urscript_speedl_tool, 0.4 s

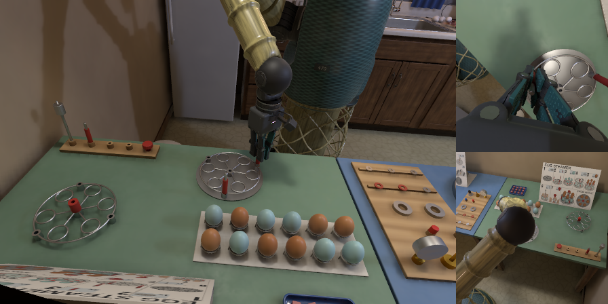R 122 469 597, 0 100 0, -80 0 -61, 8. Base. Camera 541, 4 62 78, 100 -6 0

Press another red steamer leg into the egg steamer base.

speedl(in_tool([-0.001, 0.000, 0.028, 0.00, 0.00, 0.00]), a=5)
rq_move(255)
set_base([0.000, 0.000, 0.000])
